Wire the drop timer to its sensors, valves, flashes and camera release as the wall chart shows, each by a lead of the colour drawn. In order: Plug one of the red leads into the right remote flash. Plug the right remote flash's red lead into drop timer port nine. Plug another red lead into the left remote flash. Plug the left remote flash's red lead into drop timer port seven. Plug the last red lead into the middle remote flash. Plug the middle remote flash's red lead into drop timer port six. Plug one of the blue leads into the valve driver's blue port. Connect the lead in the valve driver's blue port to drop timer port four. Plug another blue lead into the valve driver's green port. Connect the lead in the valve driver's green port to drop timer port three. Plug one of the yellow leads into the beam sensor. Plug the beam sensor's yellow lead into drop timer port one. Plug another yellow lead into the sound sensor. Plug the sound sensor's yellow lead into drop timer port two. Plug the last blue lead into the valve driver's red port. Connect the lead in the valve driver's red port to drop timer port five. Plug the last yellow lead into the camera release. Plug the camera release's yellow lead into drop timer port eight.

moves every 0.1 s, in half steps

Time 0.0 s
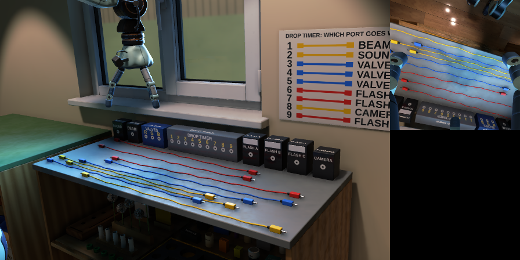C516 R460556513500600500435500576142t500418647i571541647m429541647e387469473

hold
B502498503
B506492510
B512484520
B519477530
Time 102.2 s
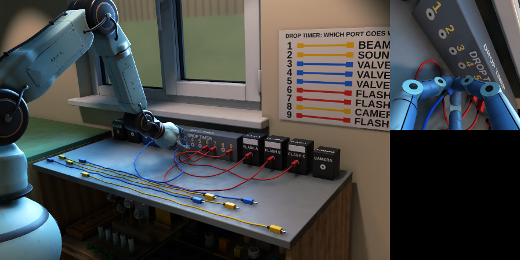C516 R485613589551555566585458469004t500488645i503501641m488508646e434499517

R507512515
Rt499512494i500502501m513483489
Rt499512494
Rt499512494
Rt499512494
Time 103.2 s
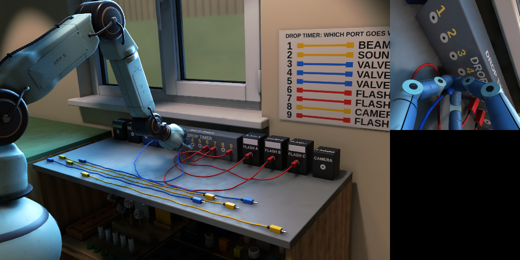C516 R487614591542552575588457480005t500487645i503503642m488508646e439502516

R504502502503490501500t499512494i500500499m513483489
Rt499512494
R500498500t499512493
Rt499510495i503501502m511487491
Rt499507496i505502503m508489493
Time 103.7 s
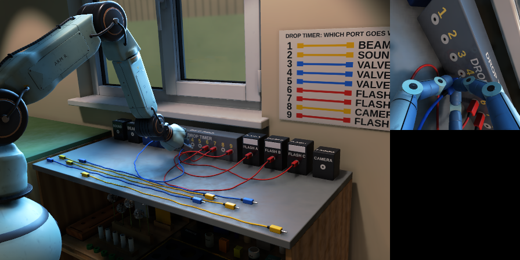C516 R487614592540551576589458482006t500487645i505503643m489508646e440503515

Rt499507496
Ri497498498m509489494
R501500502494500502500i495497497
R500500504487502506500
R500500504484504508500t499507497i501500500m507489494
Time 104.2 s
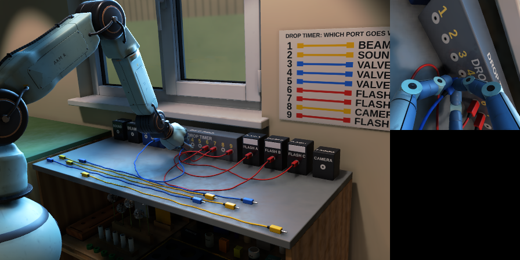C516 R487614592539557573590459484006t500487645i504503642m489508646e439502515

R500500504485504507500t499509496i499499499m509487492
R502498506489502505500t499511495i496498498m511486491
R504498507t499509496i498499499m509487492
R505500508t499511495i497498498m511486491
R508500512t499512494i496498497m512485490
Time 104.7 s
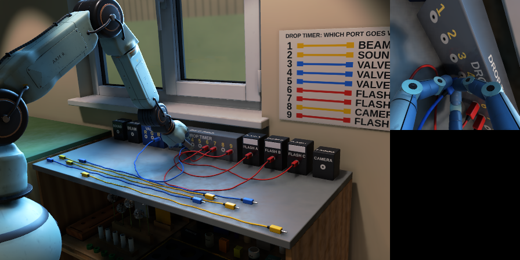C516 R488614594538562568591461485005t500487645i504502642m489508646e438501515

R509500513t499512494
R511500514t499513493i496497497m513485489
R512502516t499514493i493496496m515484488
R512502516t499516492i491495495m517483486
R511502517t499517491i491495495m518483485
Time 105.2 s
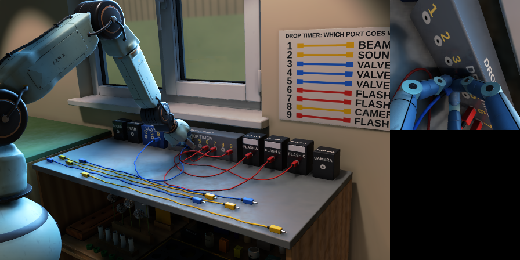C516 R490614596538563568591461485004t500486646i502500640m487505646e439502516

R511504517t499517490i492496495
R510504515t499518490i493497496
Rt500517491i490496494m522490487
hold
hold
R503504505t500512494i493496495m516491491
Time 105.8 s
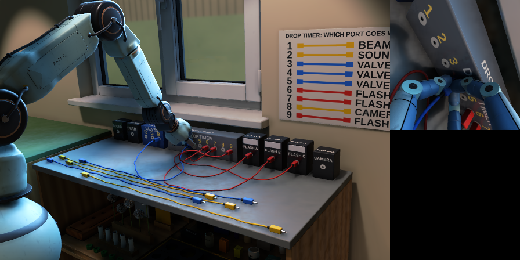C516 R491614597538562568591461485004t500487646i502500640m487506645e439503516

R501504502t500504498i497499498m506497497
R500504500t500499500i501500500m499500500
R496502498t500497500i503501500m497501500
R492494491t500496500i504502500m496501500
R485480484m497501500
